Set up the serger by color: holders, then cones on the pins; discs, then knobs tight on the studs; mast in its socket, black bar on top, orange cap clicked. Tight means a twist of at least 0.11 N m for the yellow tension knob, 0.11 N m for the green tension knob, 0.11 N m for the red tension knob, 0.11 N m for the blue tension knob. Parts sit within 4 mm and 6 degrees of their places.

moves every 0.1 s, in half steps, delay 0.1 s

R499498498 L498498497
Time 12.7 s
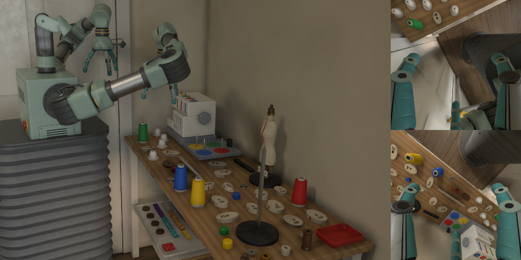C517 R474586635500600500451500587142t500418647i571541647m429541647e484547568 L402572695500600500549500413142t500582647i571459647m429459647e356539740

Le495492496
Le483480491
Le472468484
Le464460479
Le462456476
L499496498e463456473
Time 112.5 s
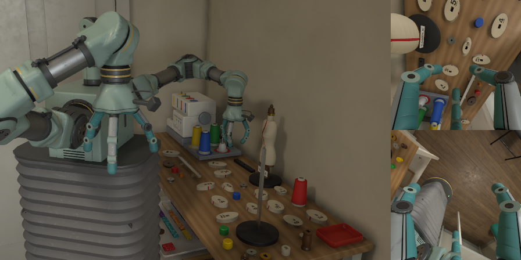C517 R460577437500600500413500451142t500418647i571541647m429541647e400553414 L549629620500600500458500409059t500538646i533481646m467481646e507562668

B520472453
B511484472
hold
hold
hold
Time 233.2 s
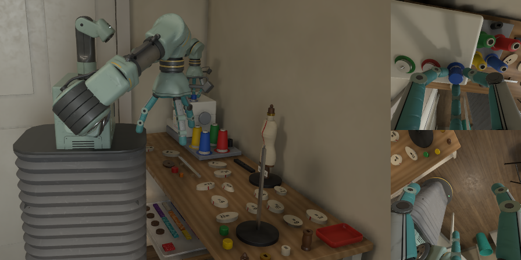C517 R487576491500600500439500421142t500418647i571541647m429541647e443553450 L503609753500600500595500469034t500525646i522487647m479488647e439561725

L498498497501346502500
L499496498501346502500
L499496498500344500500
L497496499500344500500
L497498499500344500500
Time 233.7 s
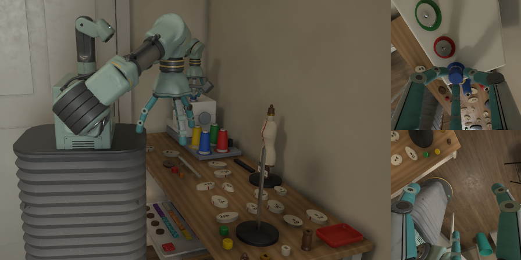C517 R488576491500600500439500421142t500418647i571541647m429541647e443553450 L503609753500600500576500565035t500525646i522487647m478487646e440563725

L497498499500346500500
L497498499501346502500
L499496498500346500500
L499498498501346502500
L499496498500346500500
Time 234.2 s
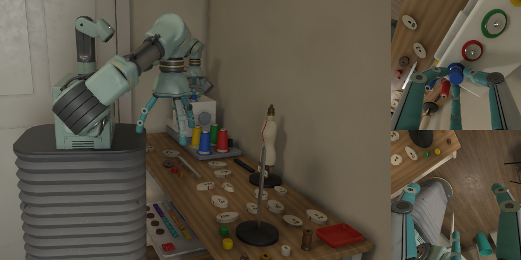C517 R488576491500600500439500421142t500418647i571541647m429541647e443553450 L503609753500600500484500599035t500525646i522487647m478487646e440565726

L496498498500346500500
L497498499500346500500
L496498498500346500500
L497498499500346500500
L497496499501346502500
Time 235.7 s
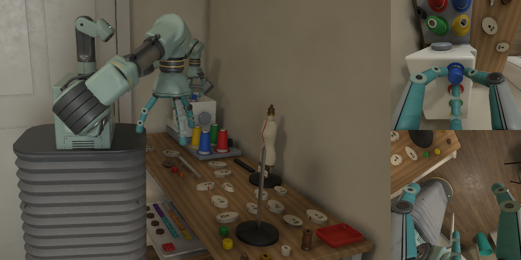C517 R488576491500600500439500421142t500418647i571541647m429541647e443553450 L503609753500600500439500421035t500525646i522487647m478487646e441569726

L497496499
Lt500496500i496502500m503502500
L497500499500502500500t500495500m504502500
L497504499500504500500t500495500i496502500m504502500
L499504498500510500500t500495500i495503500m504502500
L497502499500518500500t500495500i498501500m504502500
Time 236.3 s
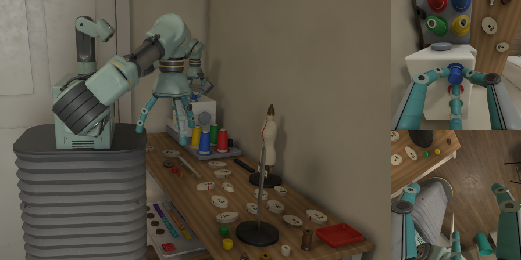C517 R487576491500600500439500421142t500418647i571541647m429541647e443553450 L503609753500600500438500422026t500520647i518489647m482489647e441570726

L497500499500536500500t500497499i495503498m504502498
L497500499500558500500t500492496i488507494m512507494
L498500501499590498500t500487492i482511489m518510489
L498500501499618498500t500486493i482512489m519510490
L498498501499638498500
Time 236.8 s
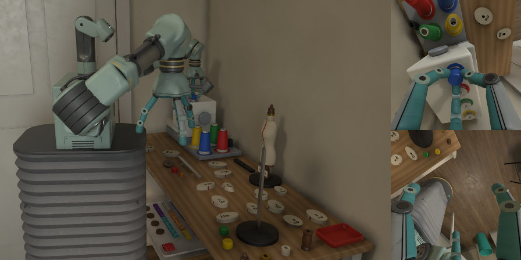C517 R488576491500600500439500421142t500418647i571541647m429541647e443553450 L503610753500600500412500453022t500518646i517490646m483491646e441569726

L497498499500648500500i483510490m518509491
L499498498500650500500i482510490
L499498498500652500500
L499498498499652498500
L499498498499652498500
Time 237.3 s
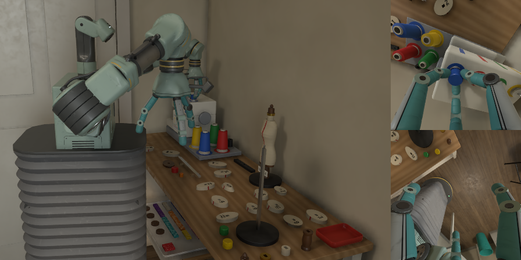C517 R487576491500600500439500421142t500418647i571541647m429541647e443553450 L503610753500600500412500548022t500518646i517490646m483491646e440567726

L499498498499652498500
L499498498500652500500
L499498498500654500500
L499498498500654500500
L498498497500654500500
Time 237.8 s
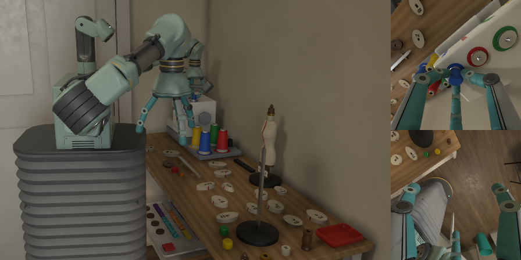C517 R488576491500600500439500421142t500418647i571541647m429541647e443553450 L504610753500600500494500600022t500518646i517490646m483491646e440564726

L498498497499652498500
L498498497499652498500
L498498497499652498500
L498498497500652500500
L498498497500652500500
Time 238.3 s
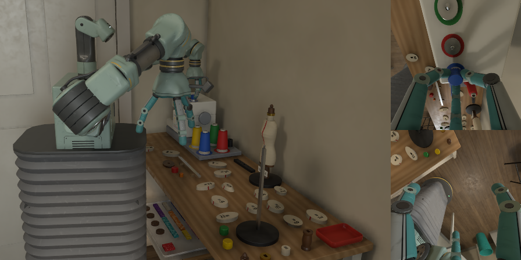C517 R487576491500600500439500421142t500418647i571541647m429541647e443553450 L504610753500600500581500558022t500519646i517491646m483491646e440563725

L498498497500652500500
L496498498499652498500
L496498498499652498500
L496498498499654498500
L496498498500654500500
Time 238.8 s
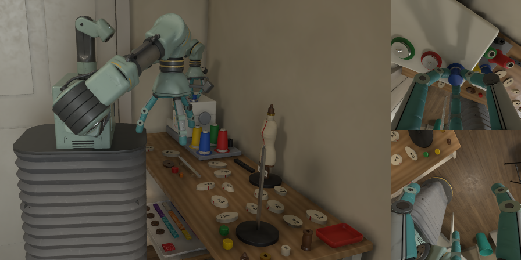C517 R488576491500600500439500421142t500418647i571541647m429541647e443553450 L504610753500600500593500462022t500519646i517490646m483491646e439561725

L496498498500654500500
L496498498500652500500
L496498498499652498500
L497498499499652498500
L497498499499646498500
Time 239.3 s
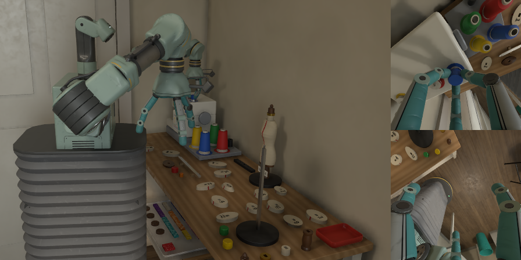C517 R488576491500600500439500421142t500418647i571541647m429541647e443553450 L503610753500600500517500401022t500518646i517490646m483490646e439559725

L497498499500608500500
hold
L497498499500526500500
hold
hold
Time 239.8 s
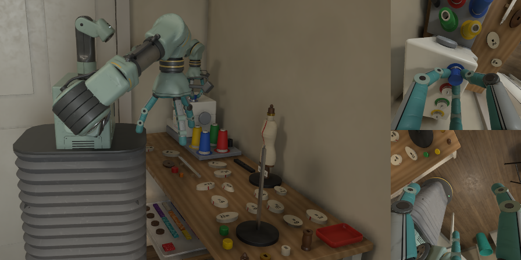C517 R488576491500600500439500421142t500418647i571541647m429541647e443553450 L503610753500600500470500405022t500518646i517490646m483490646e439558724

hold
L497494499500498500500t500490495i486508493m514506494
L497490499500494500500t500496498i495503498m505502498
L497490499500484500500t500501500i501500500m499500500
L497490499502468499500t500502500i502499500m498499500
L497492499502434499500t500503500i502498500m497499500
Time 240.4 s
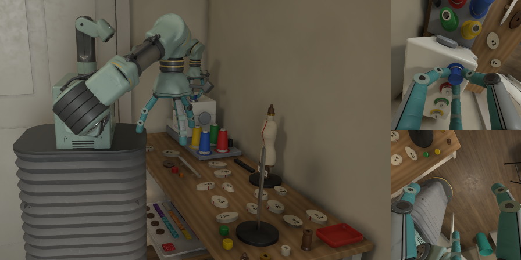C517 R488576491500600500439500421142t500418647i571541647m429541647e443553450 L503609753499600500476500403027t500521646i519490647m482489646e439558724

L497494499502398499500i502498500m497499500
L499496498500370500500t500502500m498499500
L499498498500356500500
L499498498500352500500t500502500i501499500
L497498499500350500500m499499500
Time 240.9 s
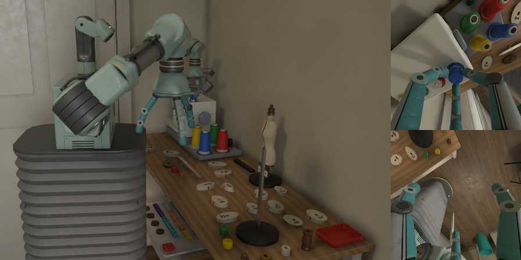C517 R488576491500600500439500421142t500418647i571541647m429541647e443553450 L504609753500600500552500414032t500524646i521488647m479488646e440559725

L496498498500350500500
L496496498500348500500t500501500
L496496498500348500500
L497498499500348500500
L497498499501350502500
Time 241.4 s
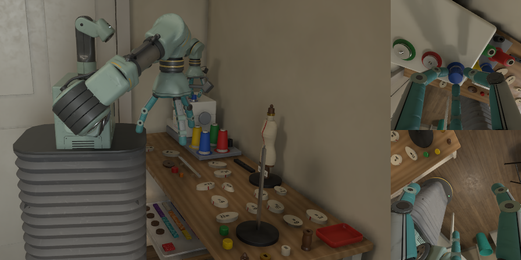C517 R487576491500600500439500421142t500418647i571541647m429541647e443553450 L503609753500600500600500497034t500525646i522487647m478488646e439561725

L497498499501350502500
L497498499501350502500
L499498498500350500500
L497496499500348500500
L499496498500350500500
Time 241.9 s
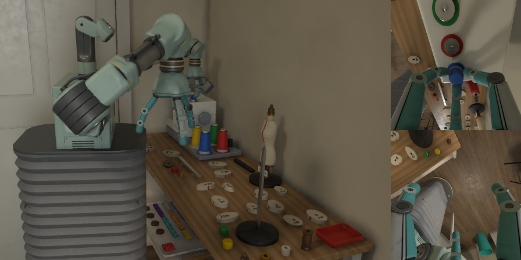C517 R488576491500600500439500421142t500418647i571541647m429541647e443553450 L503609753500600500557500582034t500525646i522487647m478488646e440563725

L497496499501350502500
L498498497501356502500
L497498499500394500500
L499498498500436500500
L497498499
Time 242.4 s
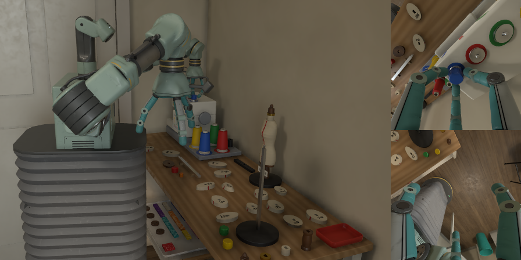C517 R488576491500600500439500421142t500418647i571541647m429541647e443553450 L503609753500600500477500597034t500525646i522487647m478488646e440565726

hold
hold
hold
L497500499500502500500t500496500i496502500m503502500
L497502499500506500500i495503500m504502500
L497504499500510500500t500496500
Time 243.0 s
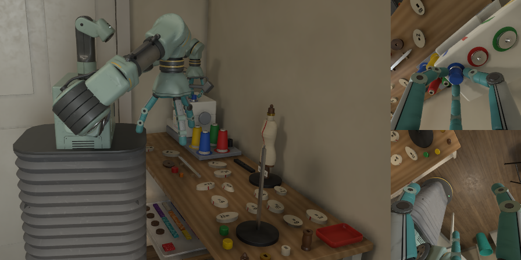C517 R488576491500600500439500421142t500418647i571541647m429541647e443553450 L503609753500600500474500596029t500523646i519489647m480489646e440565726

L499502498502518499500t500496500i495503500m504502500
L499500498502534499500t500496500i499500500m501501500
L499498498500556500500t500497498i495503497m504502498
L499500498500584500500t500490495i486509492m513507493
L499500498500608500500t500483491i478514486m522512487
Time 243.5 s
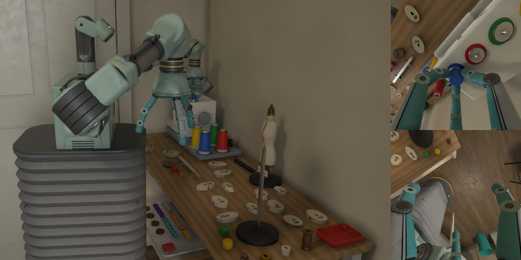C517 R487576491500600500439500421142t500418647i571541647m429541647e443553450 L503610753500600500499500600024t500520646i516490646m482490646e440565726

L499498498499624498500t500487494i483511490m517509491
L499498498499632498500i483511490
L499498498499634498500t500485493i481512489m519510490
L499498498499636498500t500483492i478513487m521511488
L499498498500636500500t500482491i477514486m522512487
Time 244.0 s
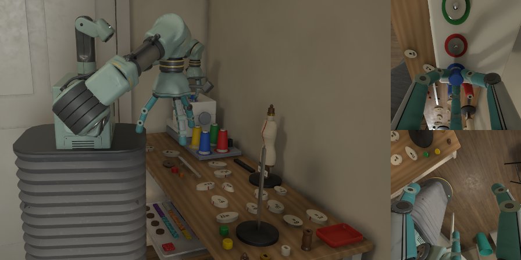C517 R487576491500600500439500421142t500418647i571541647m429541647e443553450 L503610753500600500574500567022t500519646i516491646m483491645e440563726

L499498498500632500500
L498498497500616500500
L498498497499598498500
L498498497499584498500
L498496497499576498500
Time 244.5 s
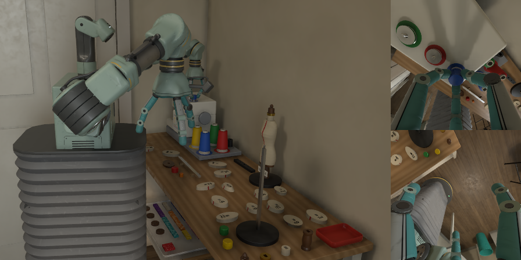C517 R488576491500600500439500421142t500418647i571541647m429541647e443553450 L503610753500600500600500498022t500519646i516490646m483491645e440562725

L498496497499574498500
L498498497499572498500
L498498497500572500500
L497496495500572500500i479515486m524510486
L497496495500572500500
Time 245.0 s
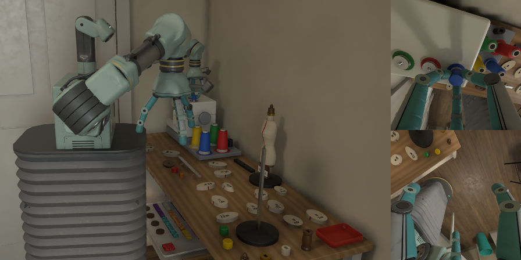C517 R487576491500600500439500421142t500418647i571541647m429541647e443553450 L504610753500600501587500452022t500519646i515489646m482492646e439561725

L497496495497570499500
L497496495497558499500
L497496495498544501500i481517486m525508486
L497496495500534500500
L498496497500494500500i482519486m526506486
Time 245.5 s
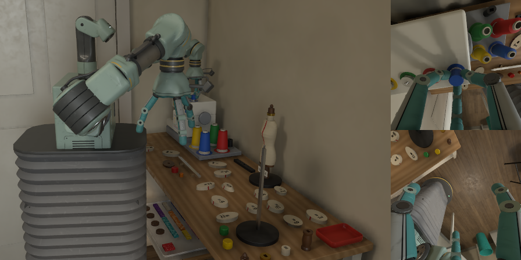C517 R488576491500600500439500421142t500418647i571541647m429541647e443553450 L504610753500600500564500423022t500519646i514489645m481493646e440560725

hold
hold
hold
hold
Lt500489495i487511492m517506492
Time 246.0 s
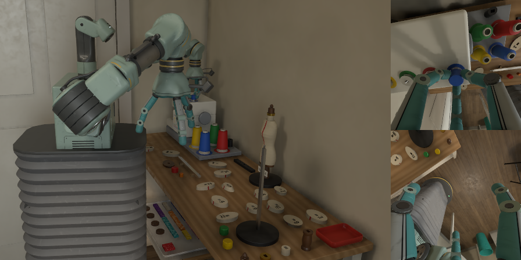C517 R488576491500600500439500421142t500418647i571541647m429541647e443553450 L504610753500600500570500428023t500519646i515489646m481492646e440561725

Lt500497499i497503499m504501499
Lt500501500i501500500m499500500
L496496498t500502500i502499500m498499500
Lt500504500i503499500m498498500
hold
Lt500502500m499499500
Li502499500
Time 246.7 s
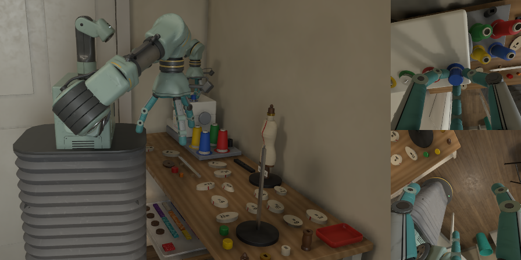C517 R488576491500600500439500421142t500418647i571541647m429541647e443553450 L504610753500600500569500428031t500524646i518487646m478489646e440560725

L497490499500498500500t500501500i503500500m499499500
L498464497500494500500t500502500i503500500m499498500
L500442484500486500500i503500500
L509436448502470499500
L515446409502458499500
L520468378500452500500
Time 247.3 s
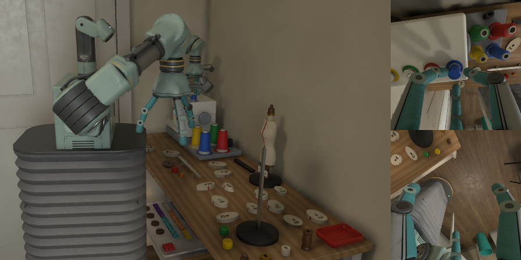C517 R488576491500600500439500421142t500418647i571541647m429541647e443553450 L504603750500600500575500434035t500525646i522487646m478488646e440557724

L523486363500454500500
L525500359500454500500
L526506356500454500500
L526508356498452501500
L526508356498452501500
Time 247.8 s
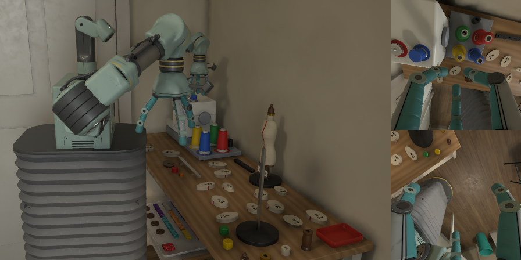C517 R488576491500600500439500421142t500418647i571541647m429541647e443553450 L510601724500600501592500460035t500526646i522487646m477488646e441557723

L526508356498450501500
L523508360500452500500
L520506378499458498500
L516504402499466498500
L510502438
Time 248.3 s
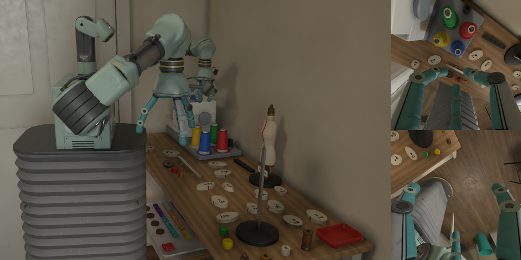C517 R488576491500600500439500421142t500418647i571541647m429541647e443553450 L515603697500600501599500490035t500526646i522487646m477488646e450558719

hold
hold
hold
hold
hold
hold
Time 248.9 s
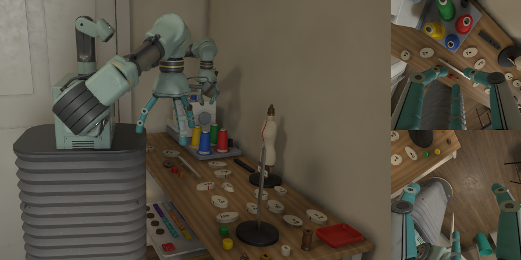C517 R488576491500600500439500421142t500418647i571541647m429541647e443553450 L516603692500600500600500497036t500526646i522487646m477488646e452558718

hold
L497498502
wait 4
L498498501 B500495493
B500483478
B499467459
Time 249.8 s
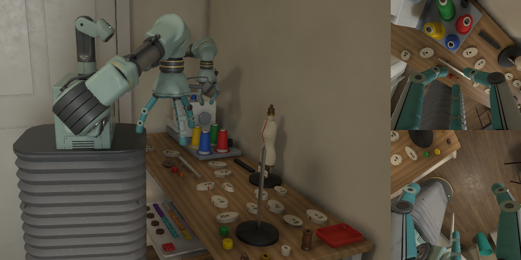C517 R487576490500600500438500422142t500418647i571541647m429541647e440553447 L517604691500600500600500496036t500526646i522487646m477488646e455558715

B498454444
L499490479503500501500 B497448435
B497448435
B497455444
B498468460
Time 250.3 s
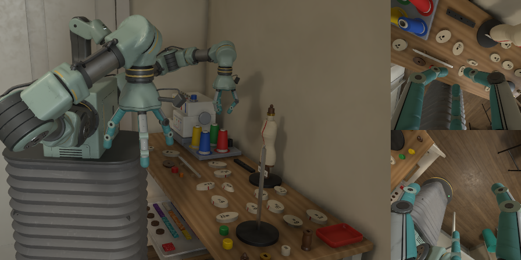C517 R467577451500600501424501436142t500418647i571541647m429541647e411553419 L536603641500600501597500476036t500526646i522487646m477488646e480558679

B499485480
hold
hold
hold
hold
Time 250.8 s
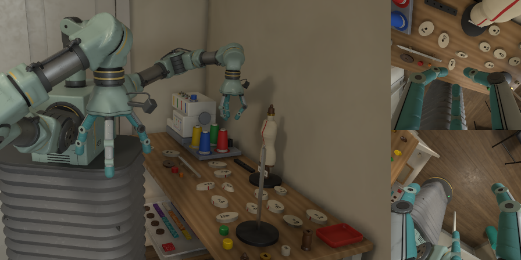C517 R460576445500600499421500439142t500418647i571541647m429541647e406552416 L539604633500600500596500472036t500526646i522487646m477488646e484558673

hold
hold
hold
hold
hold
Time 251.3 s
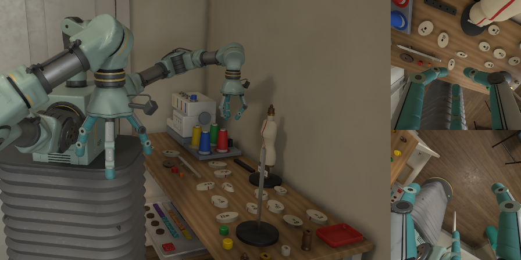C517 R460577443500600500420500439142t500418647i571541647m429541647e406553415 L539603630500600500596500471036t500526646i522487646m477488646e484558673

hold
hold
hold
L495510473500490500500t500504500i504498500m497497500
L493526446500478500500
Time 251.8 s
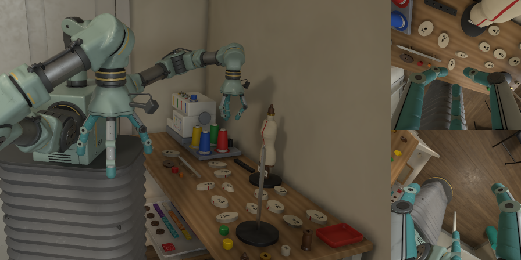C517 R460576444500600500420500439142t500418647i571541647m429541647e406553415 L539603631500600500596500472036t500526646i522487646m477487646e484558673

L490544410500466500500
L489556388500456500500
L489562373500452500500
L489566369500450500500
L488566367500448500500
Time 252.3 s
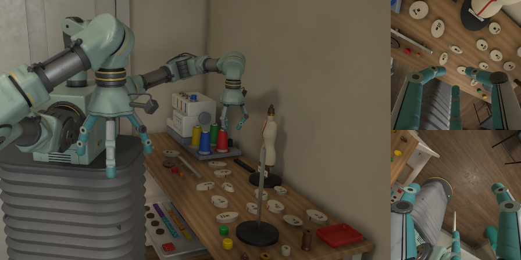C517 R460576444500600500420500439142t500418647i571541647m429541647e406553415 L538612613500600500600500495044t500529646i526485646m475485646e494564664

L486566368500448500500
L486566368499448498500
L486566368499448498500
L488566367499448498500
L488564367500448500500
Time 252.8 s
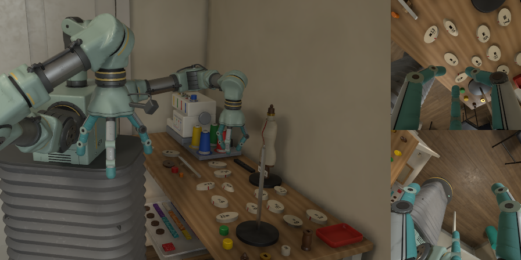C517 R460576444500600500420500439142t500418647i571541647m429541647e406553415 L536626587500600501596500529044t500529646i526485646m475485646e506574647

L488564367500448500500
L486564368500448500500
L487566370499448498500
L487566370499448498500
L487566370499448498500
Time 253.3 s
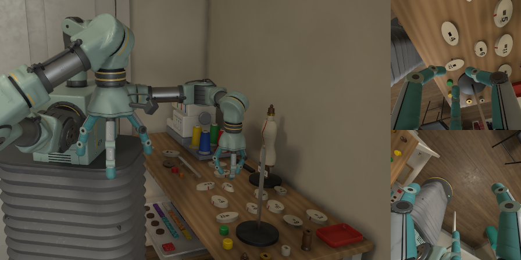C517 R460576444500600500420500439142t500418647i571541647m429541647e406553415 L534639561500600501580500560044t500529646i526485646m475485646e513585625

L486566368499448498500
L486566368499448498500
L487564370499448498500
L487564370499448498500
L488564372499450498500
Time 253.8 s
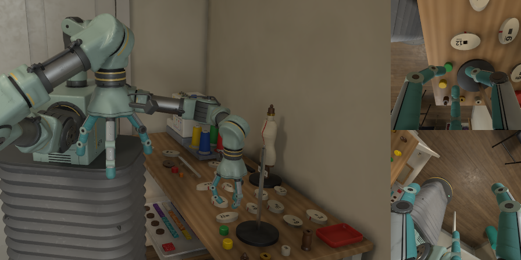C517 R460576444500600500420500439142t500418647i571541647m429541647e406552415 L532652535500600501555499584044t500529646i526485646m475485646e513596600

L488558386499454498500
L490546406499462498500
L492528440
L495514468497488499500
hold
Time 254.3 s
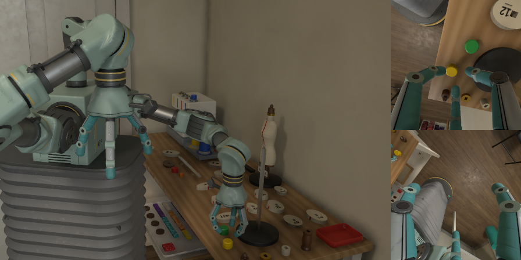C517 R460576443500600500420500439142t500418647i571541647m429541647e406552415 L531662515500600501531499595044t500529646i526485646m475485646e508602582

hold
L499496503500500500500
hold
hold
hold
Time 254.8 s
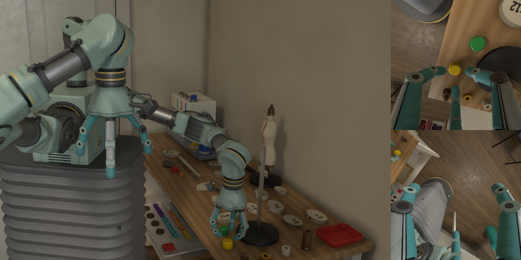C517 R460576444500600500420500439142t500418647i571541647m429541647e406552415 L531662515500600500530500595044t500529646i526485646m475485646e508602581

hold
hold
hold
L498496504
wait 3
L495518503
L492536502
L492550502
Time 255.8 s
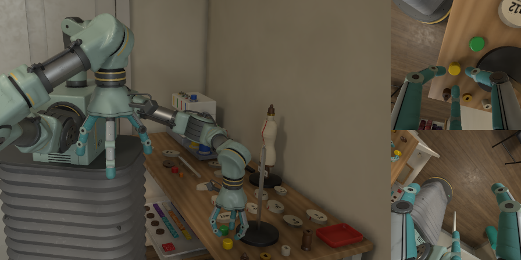C517 R460576444500600500420500439142t500418647i571541647m429541647e406552415 L531663515500600500530500595044t500529646i526485646m475485646e507603581

L494546501
L495532503
hold
hold
hold
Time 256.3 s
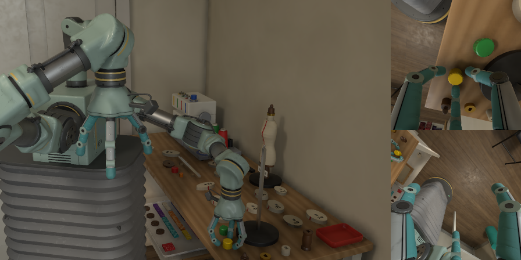C517 R460576444500600500420500439142t500418647i571541647m429541647e406552415 L530671515500600500530500595044t500529646i526485646m475485646e506607581

hold
Lt500497500i497502500m503502500
Li496502500
Lt500496500i496502500m503503500
Lt500497500i496502500m504503500
Lt500497500i496502500
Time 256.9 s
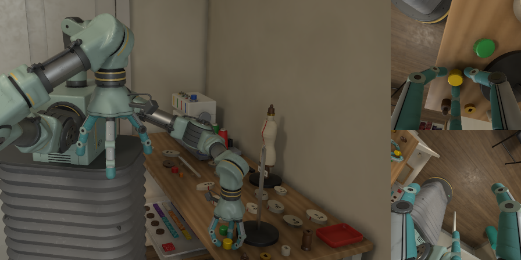C517 R460576444500600500420500439142t500418647i571541647m429541647e406552415 L530671515500600500530500595036t500526646i523487646m477487646e506607581

Lt500497500i496502500m504502500
Lt500497500i496502500m504502500
Lt500497500i496503500m504502500
Lt500497501i496503500m504502500
Lt500497501i501500500m500499500
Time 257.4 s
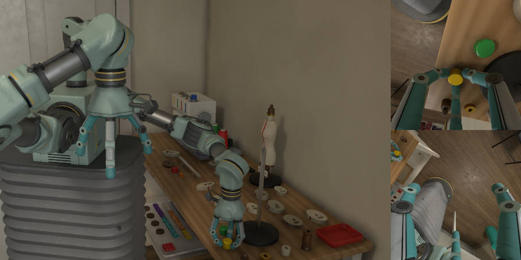C517 R460576444500600500420500439142t500418647i571541647m429541647e406552415 L530671515500600500530500595026t500522646i518490647m482490647e506607581

Lt500498499i495502498m504502498
Lt500493496i488507494m512507494
Lt500488493i481511489m519511489
Lt500486493i481511489m519511489
L499492503500498500500t500487494i481510490m518510490
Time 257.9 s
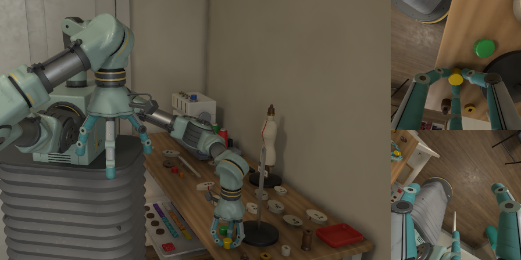C517 R460576444500600500420500439142t500418647i571541647m429541647e406552415 L530671515500600500530500595023t500520646i517491646m484491646e506607581

L496468509500490500500
L493442520500480500500
L485428553499466498500
L476430589500458500500
L468440622500452500500
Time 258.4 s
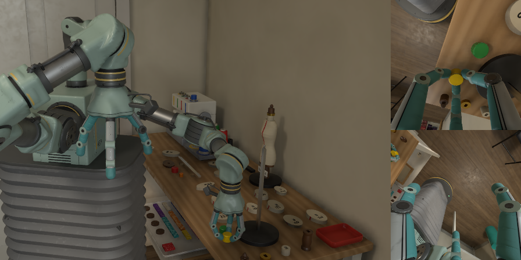C517 R460576443500600500420500439142t500418647i571541647m429541647e406552415 L529663519500600500520500598022t500520646i516491646m483491646e509604589

L464450638500454500500
L460458643500452500500
L460462643501452502500
L460466643501450502500
L460466643501450502500
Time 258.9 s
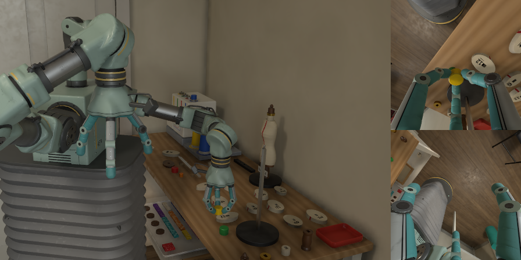C517 R460576444500600500420500439142t500418647i571541647m429541647e406552415 L522654544501600500488500599022t500520646i516491646m483491646e511603616

L461466645501448502500
L461464645501448502500
L461464645501448502500
L460464643501450502500
L460464643500450500500
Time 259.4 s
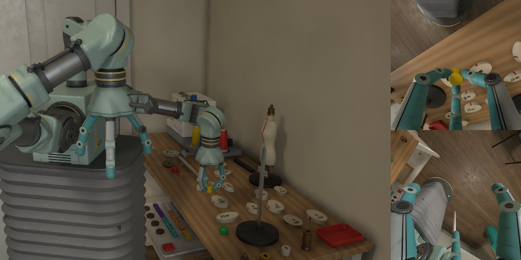C517 R460576444500600500420500439142t500418647i571541647m429541647e406553415 L515648572500600500455500589022t500520646i516491646m483491646e505603643

L460464643500450500500
L462464642502448499500
L460466643501448502500
L462464642501450502500
L461466640501450502500e400490614
